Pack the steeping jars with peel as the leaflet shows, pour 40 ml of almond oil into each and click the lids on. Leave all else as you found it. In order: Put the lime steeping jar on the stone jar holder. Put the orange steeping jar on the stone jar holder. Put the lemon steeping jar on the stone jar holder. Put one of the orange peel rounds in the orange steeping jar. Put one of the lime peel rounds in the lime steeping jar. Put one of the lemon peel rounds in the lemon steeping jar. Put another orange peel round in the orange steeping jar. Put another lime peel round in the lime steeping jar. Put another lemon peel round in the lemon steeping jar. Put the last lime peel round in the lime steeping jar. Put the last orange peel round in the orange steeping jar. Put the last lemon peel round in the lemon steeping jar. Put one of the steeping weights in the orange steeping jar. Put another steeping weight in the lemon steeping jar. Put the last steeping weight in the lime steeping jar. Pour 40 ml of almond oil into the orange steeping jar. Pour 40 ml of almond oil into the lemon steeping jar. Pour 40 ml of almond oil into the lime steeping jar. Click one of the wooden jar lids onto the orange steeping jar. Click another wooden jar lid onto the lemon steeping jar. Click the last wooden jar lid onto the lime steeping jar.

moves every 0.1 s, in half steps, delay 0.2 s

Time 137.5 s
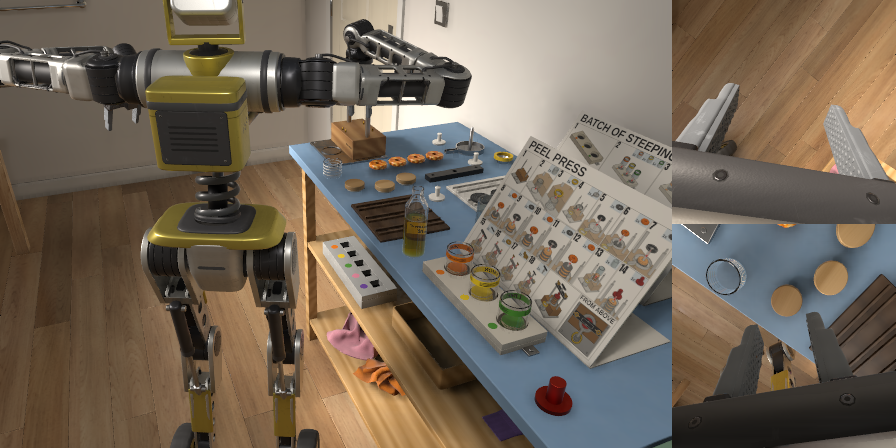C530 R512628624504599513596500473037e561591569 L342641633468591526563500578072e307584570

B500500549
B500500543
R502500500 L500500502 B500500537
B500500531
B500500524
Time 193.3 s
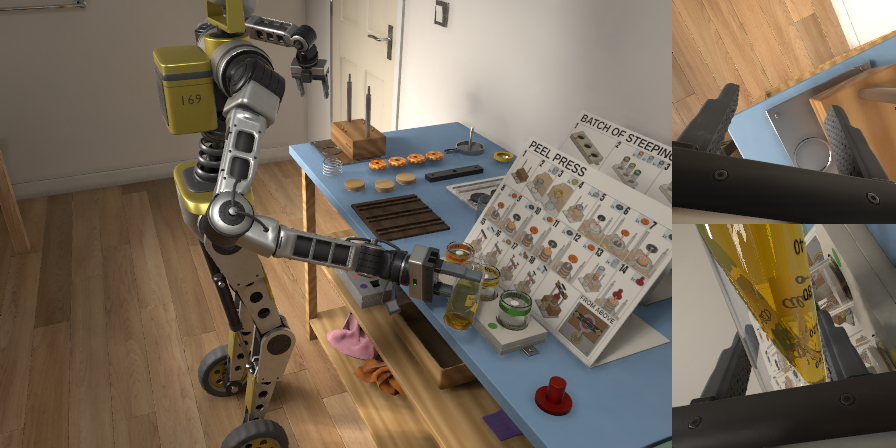C530 R568659463592501460511595528051e450631480 L482641707512591539596500472072e411585716

R499500496
hold
hold
hold
hold
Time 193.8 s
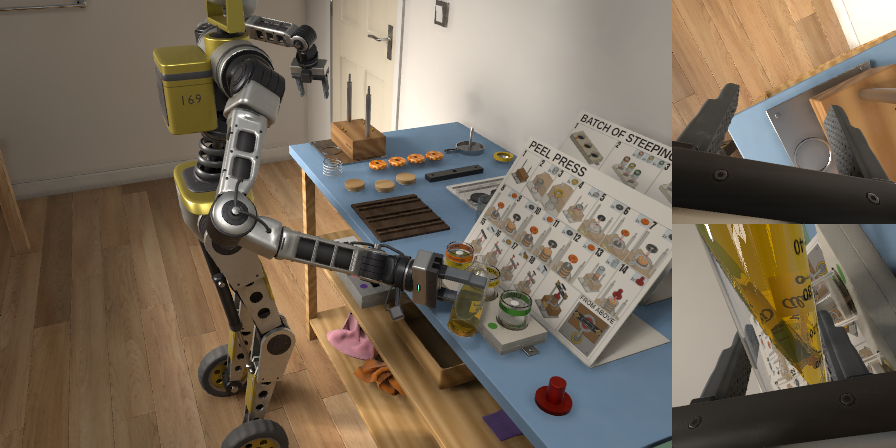C530 R568659461591501460511595528051e451631480 L482641707512591539596500472072e411585716

hold
hold
hold
hold
hold
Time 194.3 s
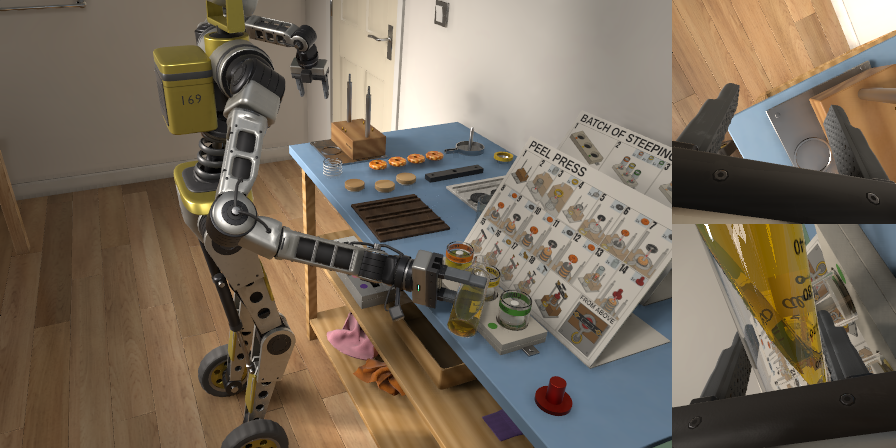C530 R568659461591502460511595528051e451631480 L482641707512591539596500472072e411585716

R500496500488500503500
R500494500477500508500
R500492500474500511500
R500492500474500511500
R500490500478500510500
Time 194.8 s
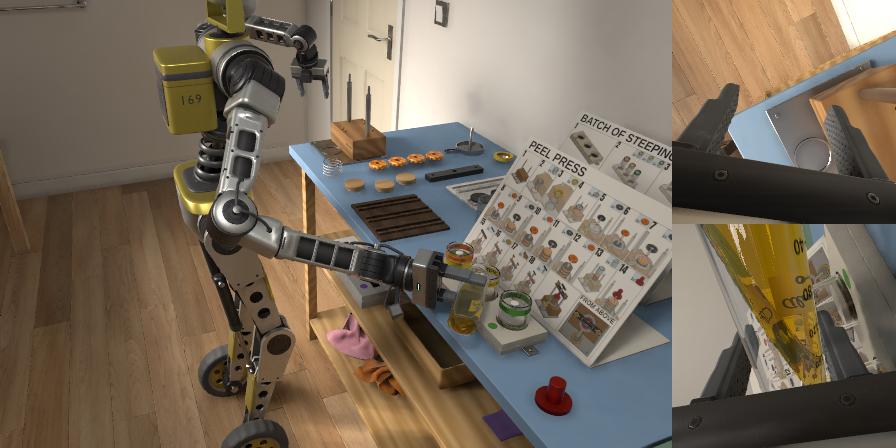C530 R568658461591501459507598517051e451630480 L482641707512591539596500472072e411585716

R500488500483500506500
R500488502489500505500
R500492502493500504500
R500496500494500501500
R500498500
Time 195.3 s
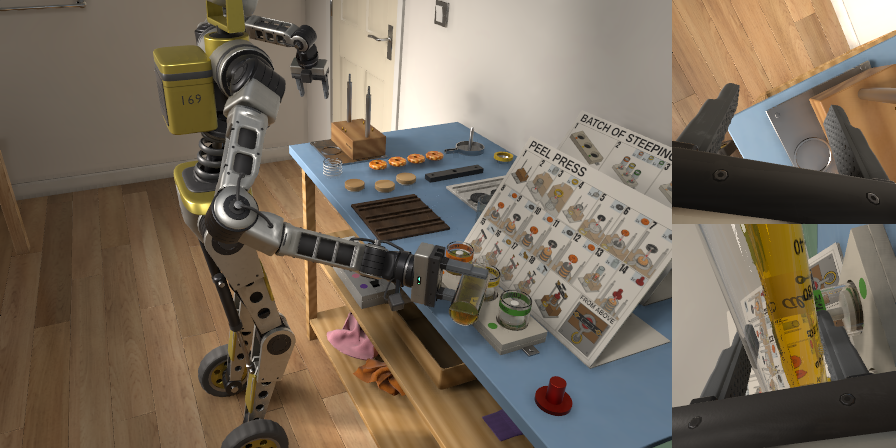C530 R568656462591500459500600501051e452627477 L482641707512591539596500472072e411585716

R500498500498500500500
R500496500498500500500
hold
R500498500498500500500
R500498500496500501500
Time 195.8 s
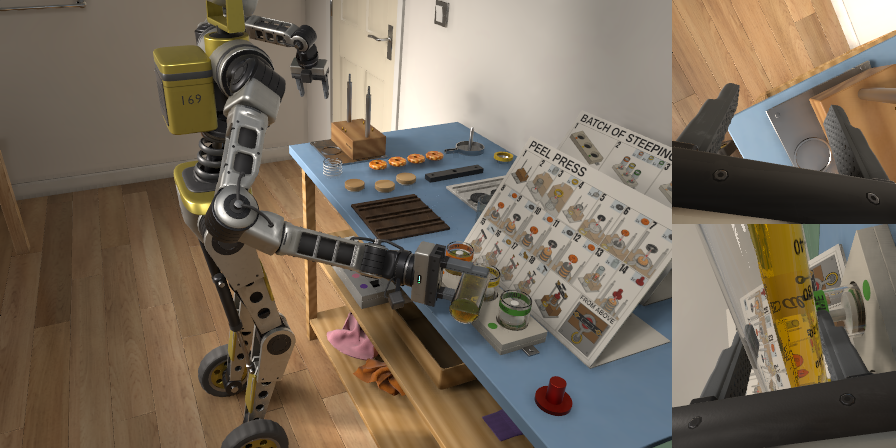C530 R568655462591500459499600498051e452627477 L482641707512591539596500472072e411585716

hold
R498498500498500500500
hold
R500496502498500500500
hold
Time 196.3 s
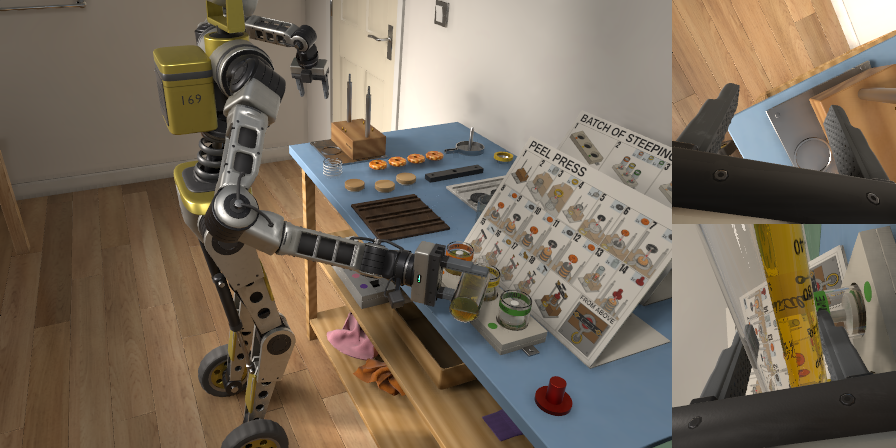C530 R568655462591500459499600496051e452626477 L482641707512591539596500472072e411585716

R500498500496500501500
R500498500
R500498500499500502500
R500496502499500502500
hold
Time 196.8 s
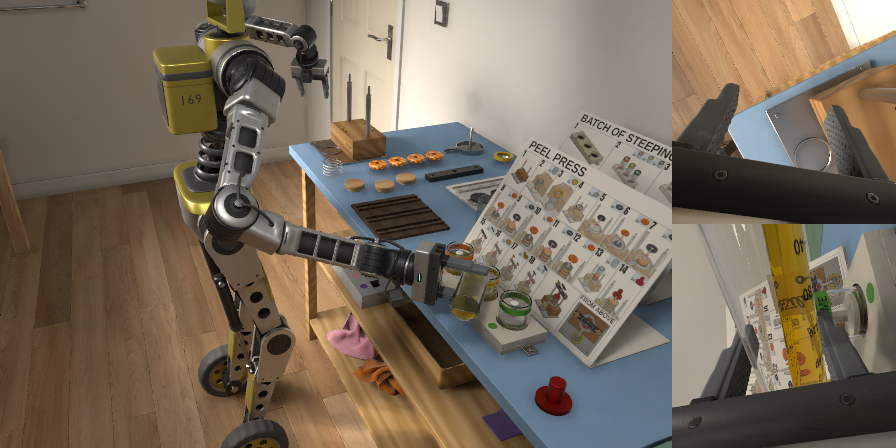C530 R568655462591500459498600494051e452626477 L482641707512591539596500472072e411585716

R500498500
R500506498509500496500
R500514498520500491500
R498518499528500487500
R498516499530500487500
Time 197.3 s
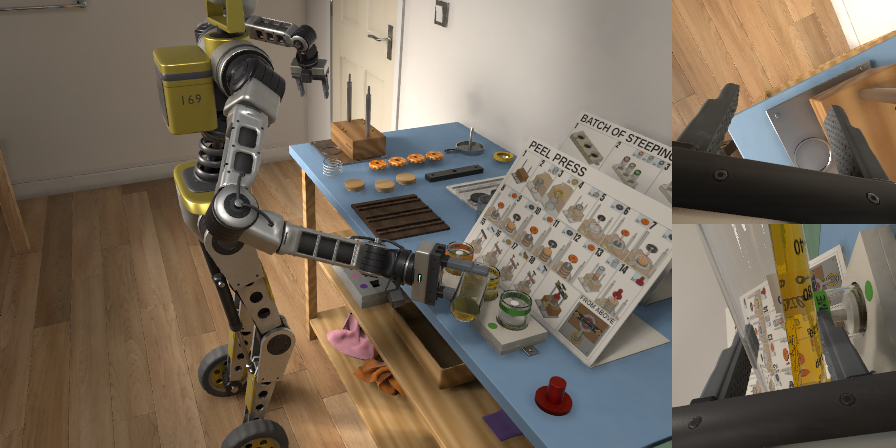C530 R568656462591500459499600499051e452626477 L482641707512591539596500472072e411585716

R500510500524500490500
R500504500517500494500
hold
R500498500502500500500
R504494491
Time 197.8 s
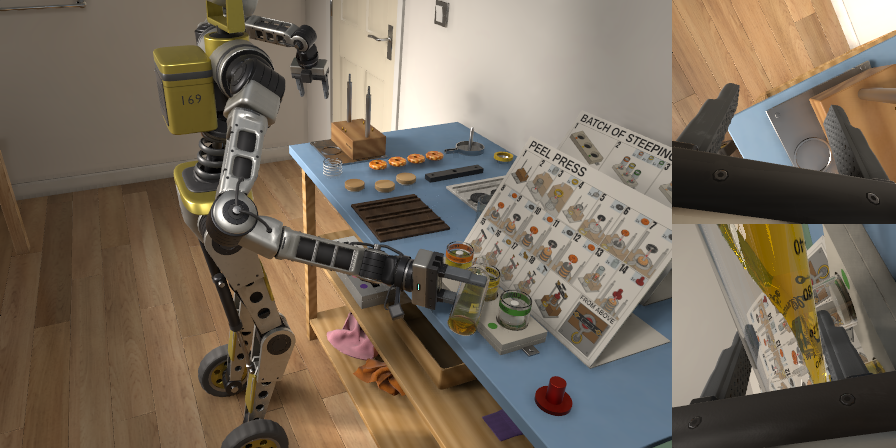C530 R568659461591501460508597521051e451631480 L482641707512591539596500472072e411585716

R507492480
R512492466
R518494454
R520496448
R520498448
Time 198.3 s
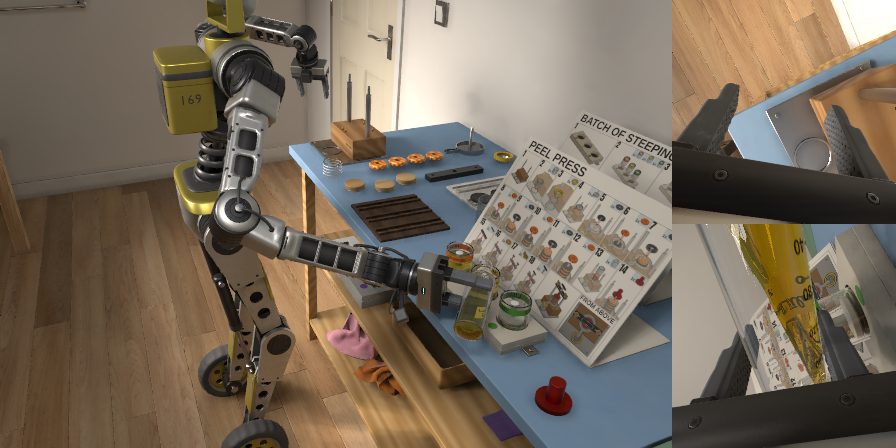C530 R571658454591501460508597521051e454629478 L482641707512591539596500472072e411585716

R520500448
R519504450
R513506462
R508506475
R503502489
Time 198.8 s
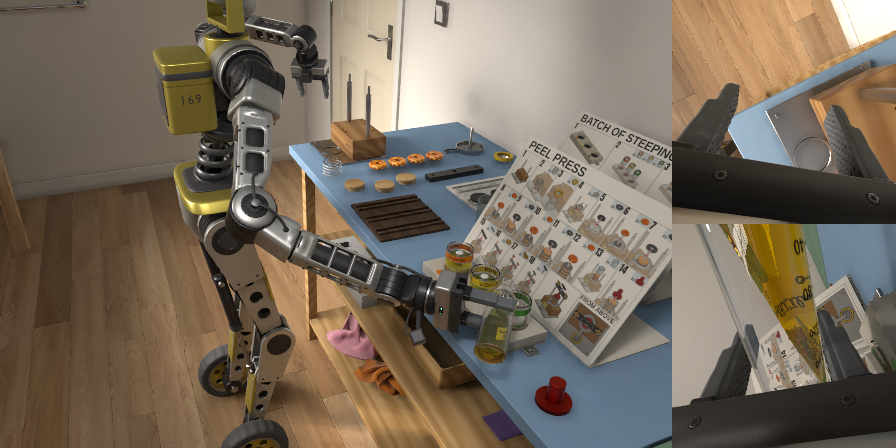C530 R576658441592501460508597521051e462626476 L482641707512591539596500472072e411585716

hold
R500498500
hold
hold
hold
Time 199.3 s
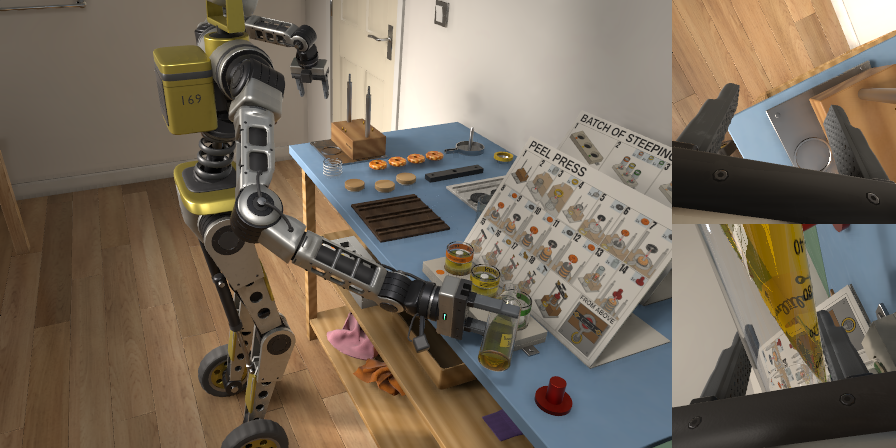C530 R577659439591501460508597521051e463626476 L482641708512591539596500472072e411585716

R500498500
hold
hold
hold
R500496500488500503500
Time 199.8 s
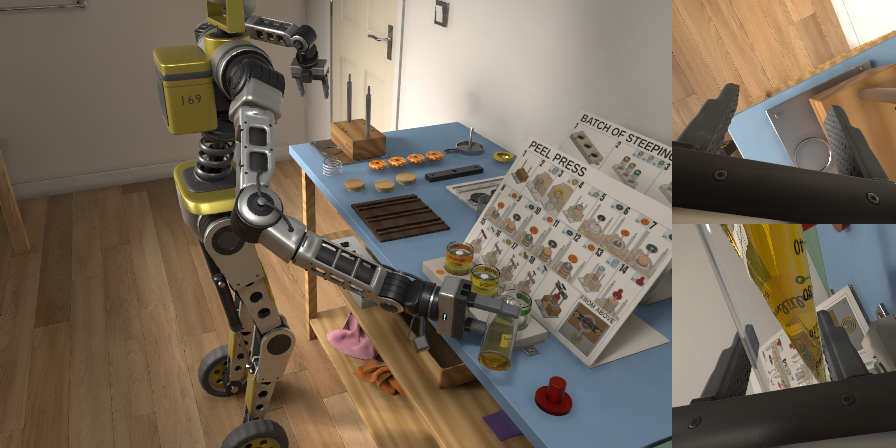C530 R577659439591501460508597521051e463626476 L482641707512591539596500472072e411585716

R500492498477500508500
R500488498474500511500
R500484502476500510500
R500486502480500509500
R500488502483500506500
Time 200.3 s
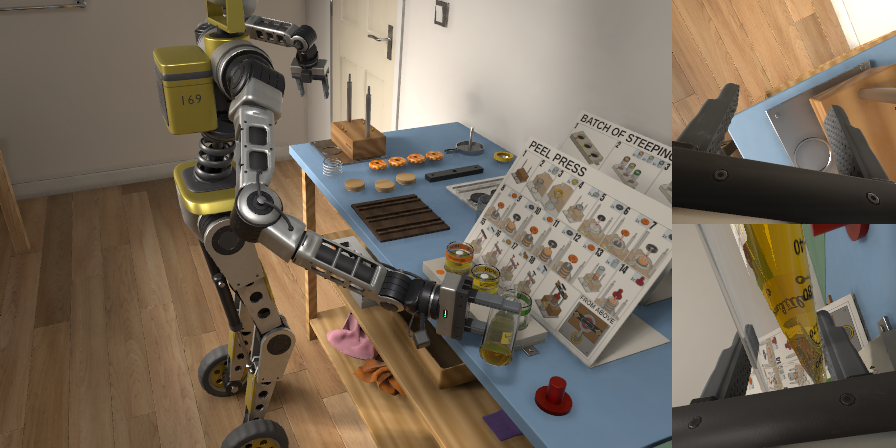C530 R577657439591500459503600505051e463625476 L482641707512591539596500472072e411585716

R500490502489500505500
R500492500493500504500
R500496500494500501500
hold
R500498500498500500500
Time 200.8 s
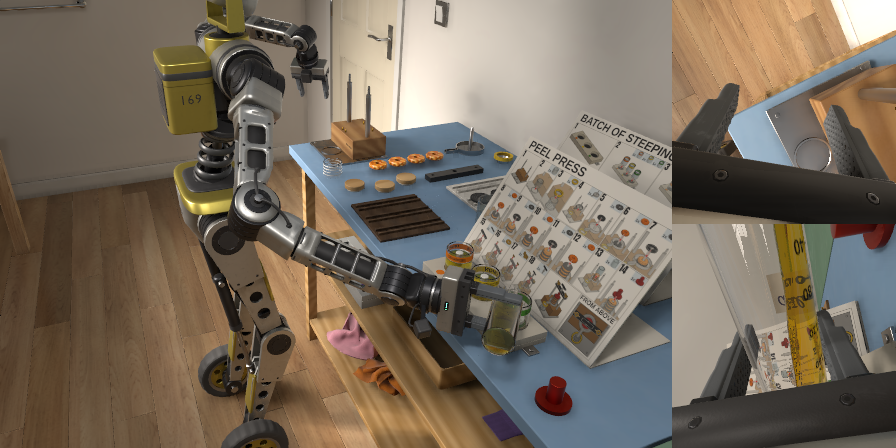C530 R577654439591500459497600493051e462624475 L482641707512591539596500472072e411585716

R500496500498500500500
R500496502496500501500
hold
R498498500498500500500
R498496500496500501500
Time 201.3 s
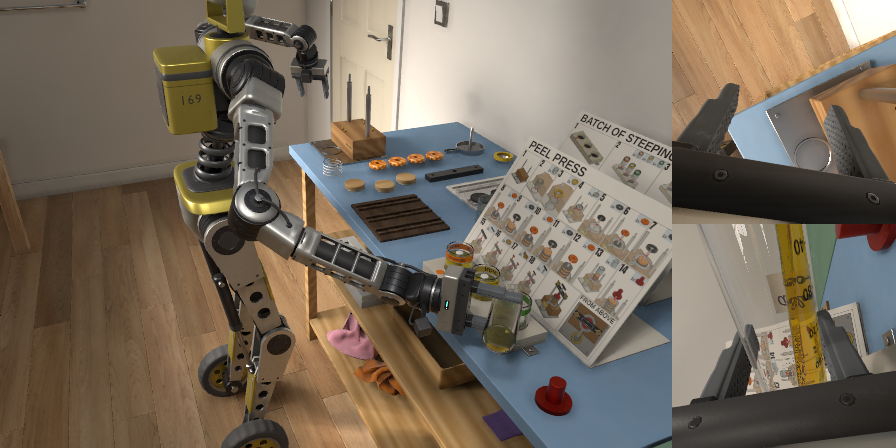C530 R577654440591499459497599491051e462624475 L482641707512591539596500472072e411585716

R500496500
R502496501498500500500
R500498502499500502500
R500496500
R500496500496500501500
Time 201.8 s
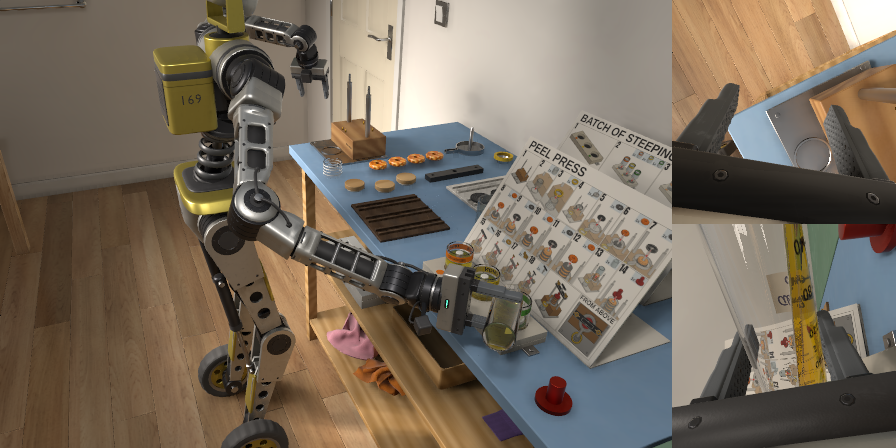C530 R577653440591500459495599488051e462624475 L482641707512591539596500472072e411585716

hold
R500498500498500500500
R500496500498500500500
R500496502496500501500
R500498500498500500500
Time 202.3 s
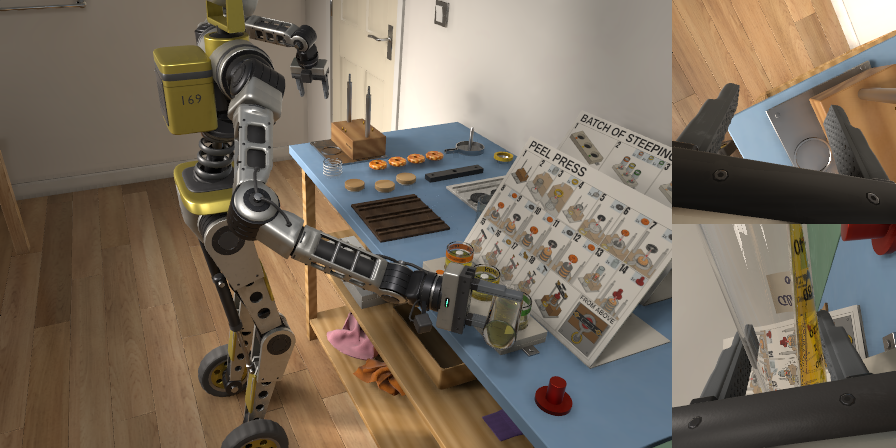C530 R577653440591499459495599486051e462623475 L482641707512591539596500472072e411585716

R500506498509500496500
R497516497520500491500
R497522497528500489500
R497522497532500488500
R500514500526500489500
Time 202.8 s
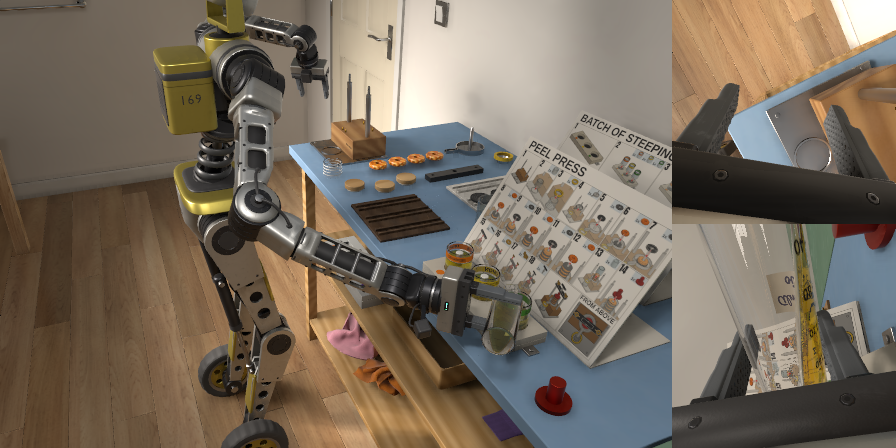C530 R577656439591500459500600499051e463625475 L482641707512591539596500472072e411585716

R500508500517500492500
R500504500509500496500
hold
R500498500
hold
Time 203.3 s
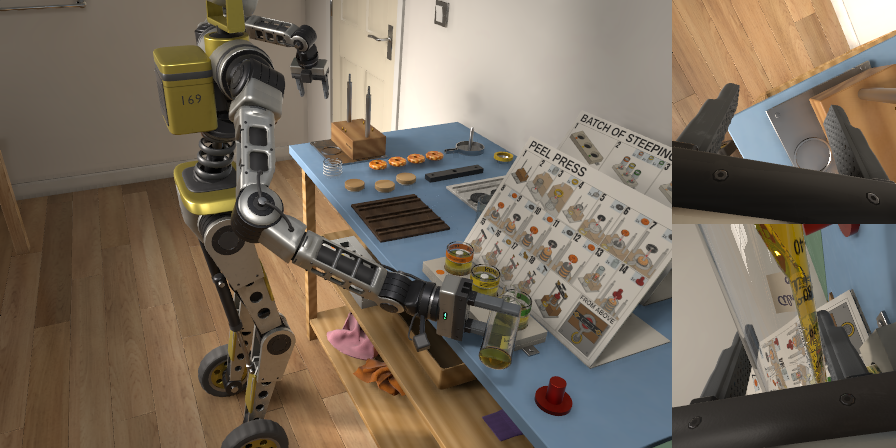C530 R577658439591500459506599514051e464626476 L482641707512591539596500472072e411585716

hold
hold
hold
hold
hold
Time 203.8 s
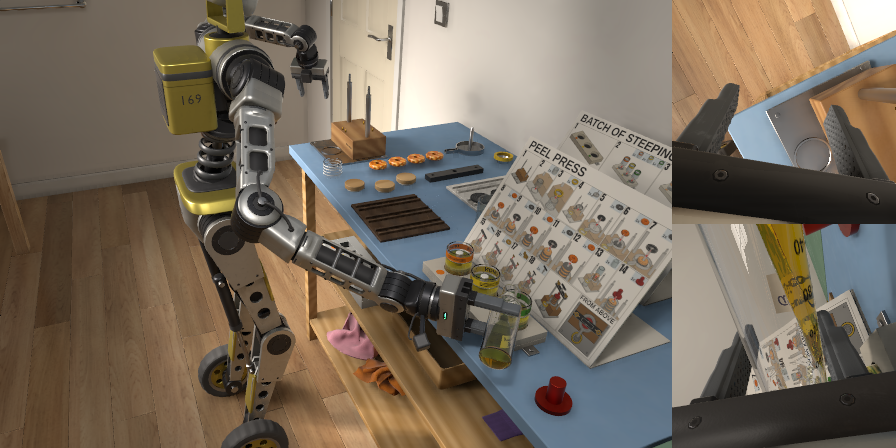C530 R577658439591500459506599514051e463626476 L482641707512591539596500472072e411585716

hold
hold
hold
R500494500491500504500
R498490500481500507500
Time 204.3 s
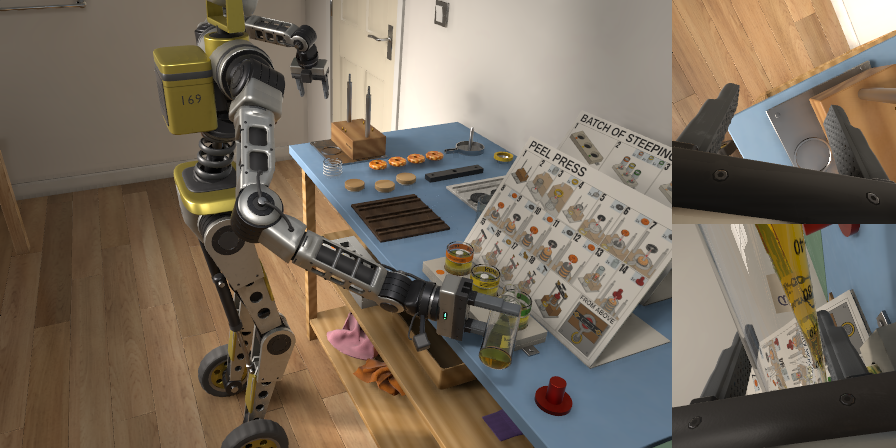C530 R577658439591500459506599514051e463626476 L482641707512591539596500472072e411585716

R499486502477498508500
R500484502478500510500
R502486501482500509500
R500488502485500506500
R500490502488500503500
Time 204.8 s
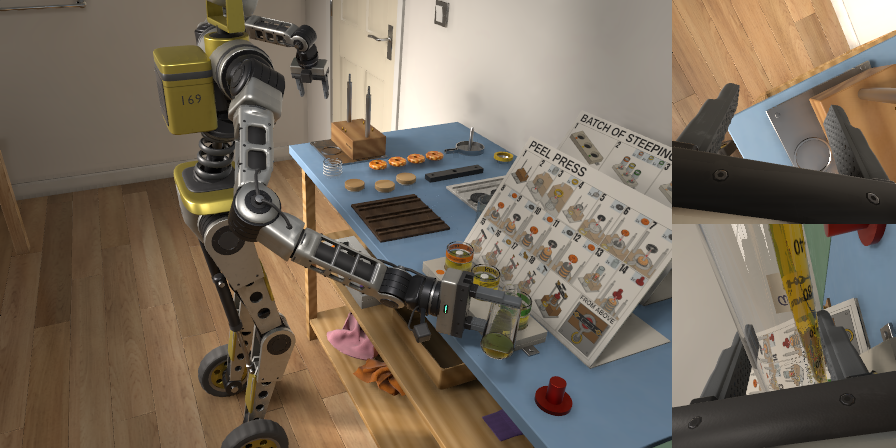C530 R577655439592500460498600495051e462624475 L482641708512591539596500472072e411585716

R500494500494500501500
hold
R500500500
R498506500508500498500
R498512499519500493500
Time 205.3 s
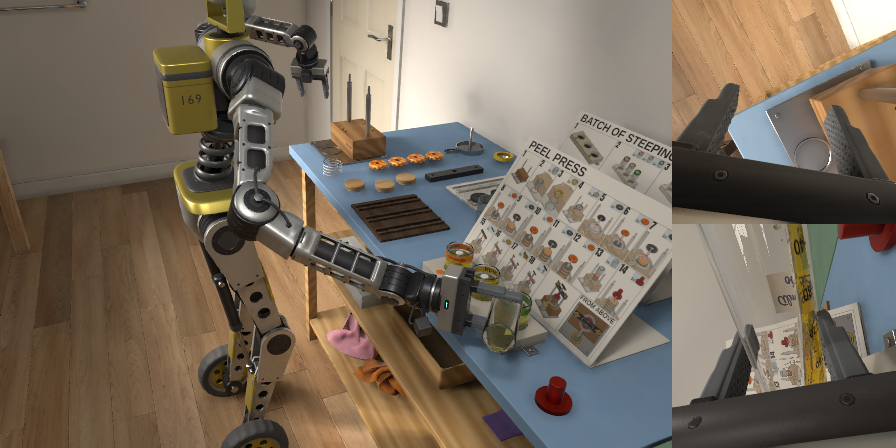C530 R577654439592499460497599490051e462624475 L482641707512591539596500472072e411585716

R499518496524500490500
R500518498526500489500
R500512500520500491500
R498506500513500495500
R500502500507500496500
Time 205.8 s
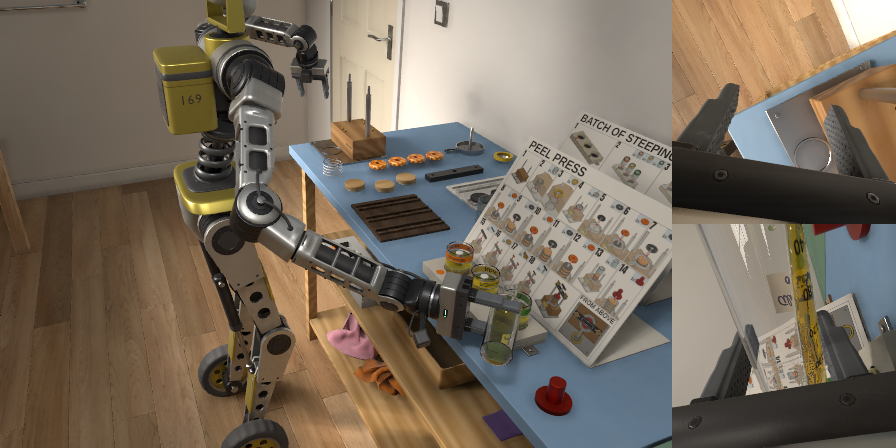C530 R577658439592500460504599509051e463625476 L482641707512591539596500472072e411585716

hold
R500498500500500500500
hold
hold
hold
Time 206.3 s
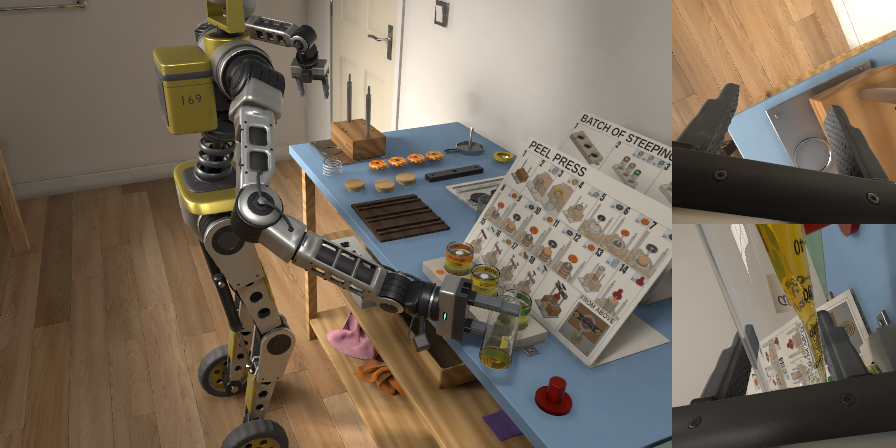C530 R577658439592500460506599514051e463626476 L482641707512591539596500472072e411585716

hold
hold
hold
hold
hold
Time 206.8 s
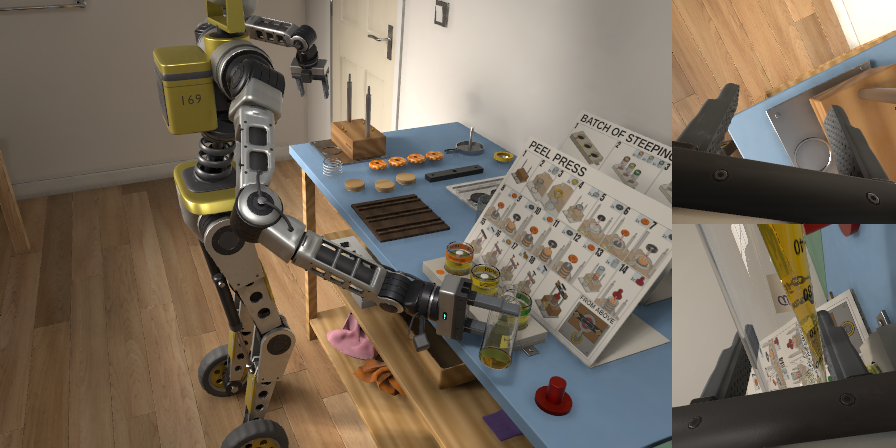C530 R577658439592500460506599514051e463626476 L482641707512591539596500472072e411585716

hold
hold
R500502500513500495500
R499502504522500490500
R492498516521498495500
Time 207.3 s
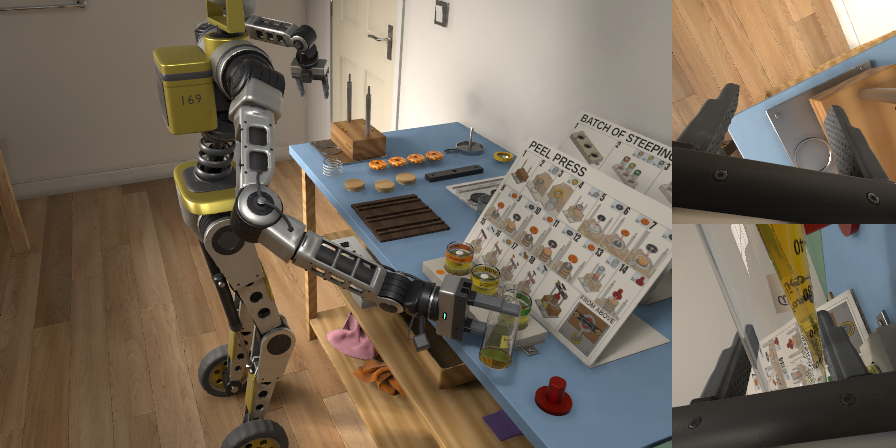C530 R577658439592500460506599515051e463626476 L482641707512591539596500472072e411585716

R480490530518494498500
R466484547522488499500
R460480561529486499500
R457476568531484501500
R456476571531484501500
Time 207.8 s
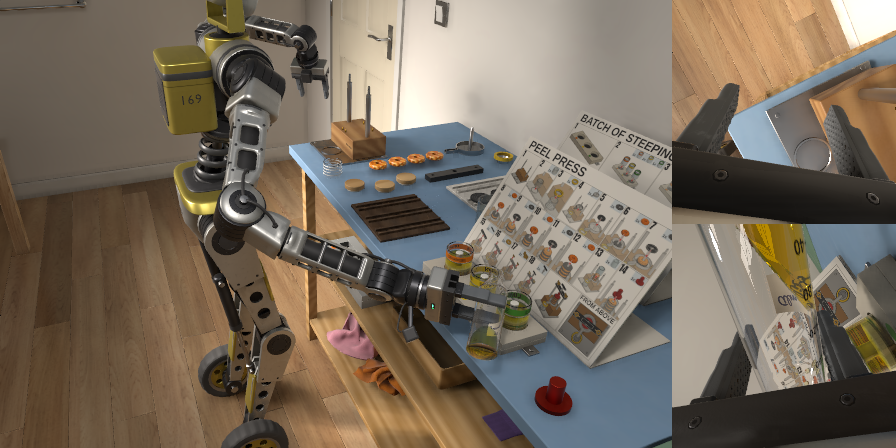C530 R570656449594507467508591541051e452623475 L482641707512591539596500472072e411585716

R456478571531484499500e433496514
R458478572531484499500e436506524
R460480574531484499500e445500520
R463484577531482499500
R466490580531482499500
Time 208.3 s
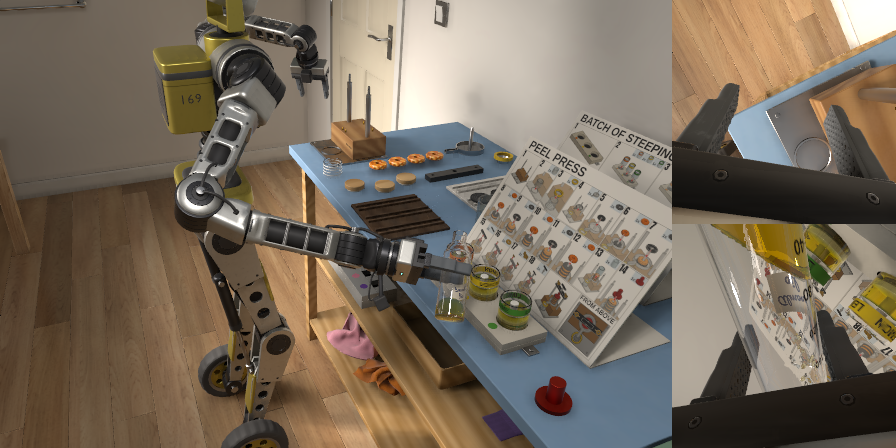C530 R559650467598514483500576565051e438621477 L482641707512591539596500472072e411584716

R471492581531484499500
R473496583531484501500
R475498584531484501500
R476498586531484501500
R478498586531484499500
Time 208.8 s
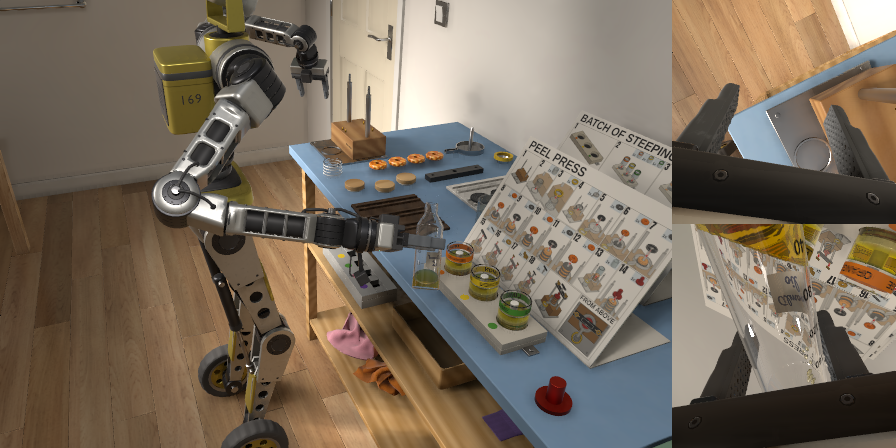C530 R550648489599516503489554583051e426623483 L482641707512591539596500472072e411585716

R480500585531482499500
R484500584531482501500
R493502582531484501500
R503504580531484501500
R513508577531484501500
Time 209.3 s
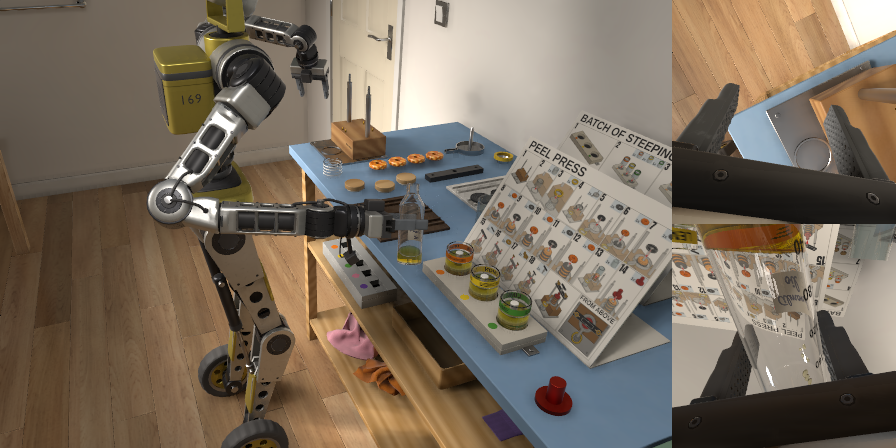C530 R544649515596511525473524593051e420632496 L482641708512591539596500472072e411585716

R522512571529484499500
R522510556525488500500
R518510541516492500500
R511520520508496500500
R503530505
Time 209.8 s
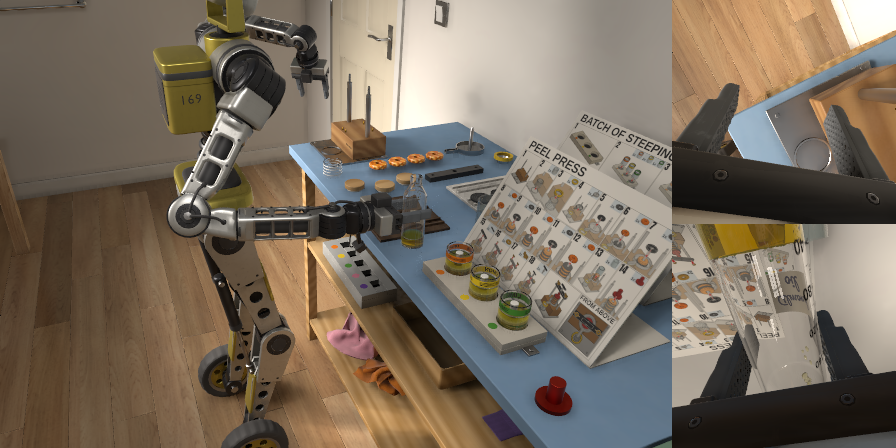C530 R549651531593504538462502593051e426641502 L482641708512591539596500472072e411585716

R500528500
R500522500
R500516500
R498510500
hold
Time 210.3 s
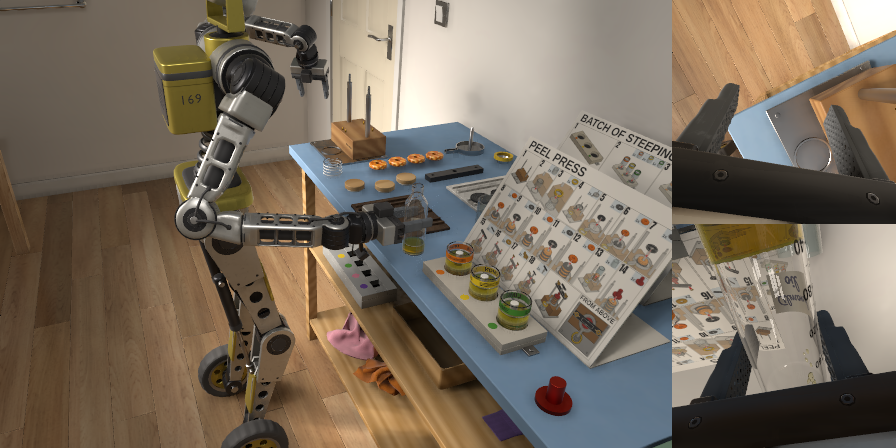C530 R550658533592503539461500592051e428646510 L482641708512591539596500472072e411585716

hold
hold
R500500500502498500535
hold
hold
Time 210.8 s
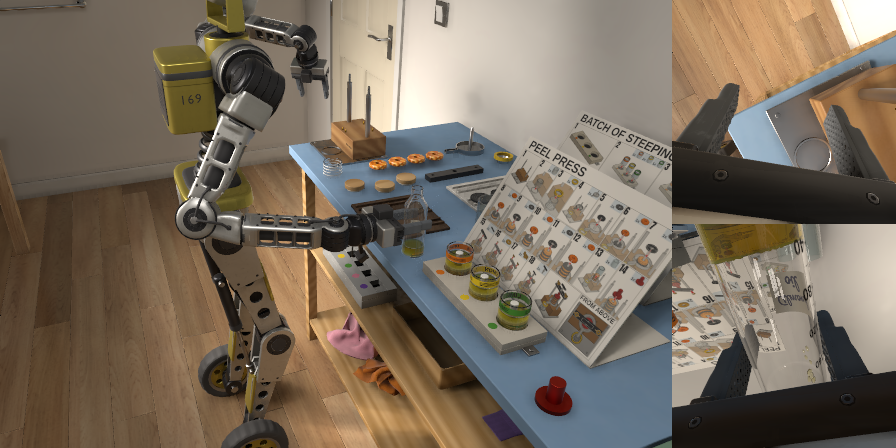C530 R550659533592503539461500592051e428647511 L482641708512591539596500472072e411585716

hold
hold
hold
hold
R484496492
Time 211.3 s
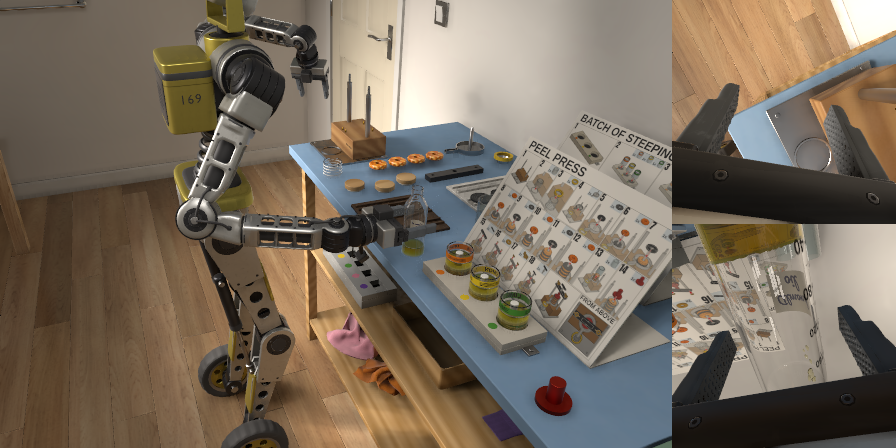C530 R550659533592502539461499592086e428647511 L482641708512591539596500472072e411585716

R466492486
R446486482
R434486483500498500500
R434488500500482502500
R441494519502464501500
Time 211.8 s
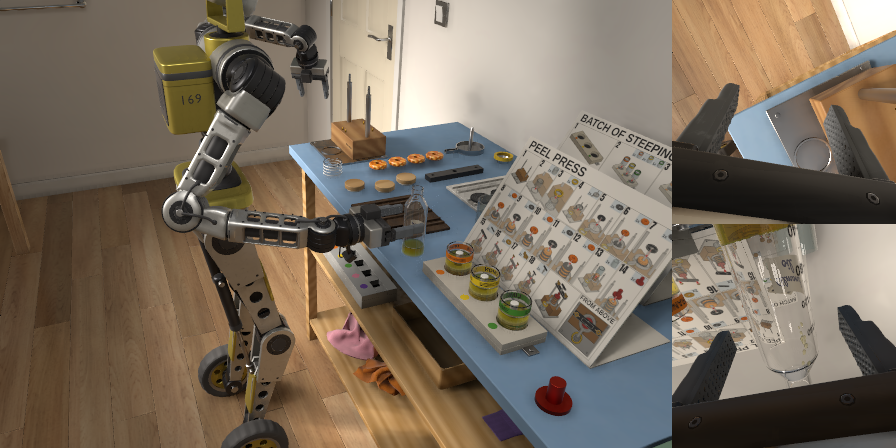C530 R539656529592503540460499592086e417642514 L482641708512591539596500472072e411585716

R445498534502454501500
R447500544503448503496
R447500546503448503500
R449500545503448503497
R454502548503448503500
